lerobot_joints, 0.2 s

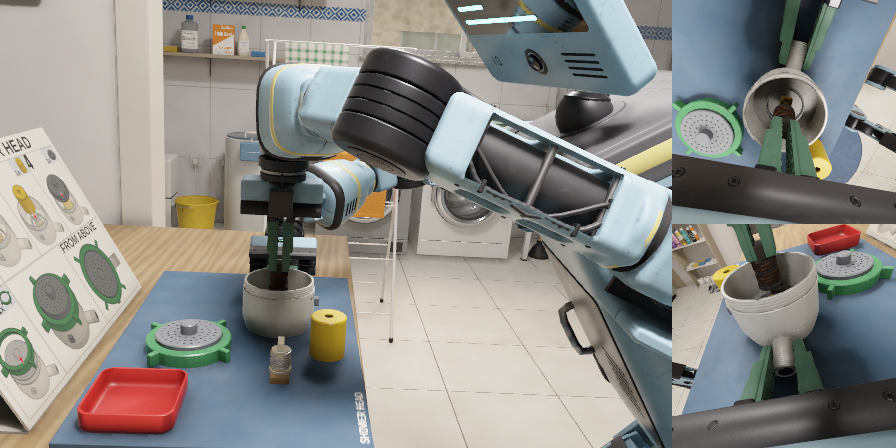R joints -65 135 80 91 154 -47 94, 533 -79 878, -10 90 -42, 99 11 -1, 21. L joints 145 7 -107 80 -65 81 -16, 526 -9 961, 1 0 -100, -99 -10 -1, 7. Torso joints 345. Base. Camera 403 846 1254, 5 -96 -26, -100 -7 6
{"right_j1.pos": -64.9, "right_j2.pos": 135.3, "right_j3.pos": 80.0, "right_j4.pos": 91.1, "right_j5.pos": 154.4, "right_j6.pos": -47.0, "right_j7.pos": 93.7, "right_grip.pos": 19, "left_j1.pos": 145.0, "left_j2.pos": 7.0, "left_j3.pos": -106.8, "left_j4.pos": 80.4, "left_j5.pos": -64.8, "left_j6.pos": 81.4, "left_j7.pos": -16.2, "left_grip.pos": 6, "t1.pos": 344.8, "forward.pos": 0.0, "left.pos": 0.0, "turn_left.pos": 0.0}

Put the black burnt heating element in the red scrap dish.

{"right_j1.pos": -64.9, "right_j2.pos": 135.4, "right_j3.pos": 80.0, "right_j4.pos": 91.0, "right_j5.pos": 154.4, "right_j6.pos": -47.0, "right_j7.pos": 93.7, "right_grip.pos": 0, "left_j1.pos": 147.3, "left_j2.pos": 9.1, "left_j3.pos": -106.0, "left_j4.pos": 79.7, "left_j5.pos": -64.6, "left_j6.pos": 84.5, "left_j7.pos": -18.4, "left_grip.pos": 0, "t1.pos": 344.9, "forward.pos": -0.1, "left.pos": 0.0, "turn_left.pos": 0.0}
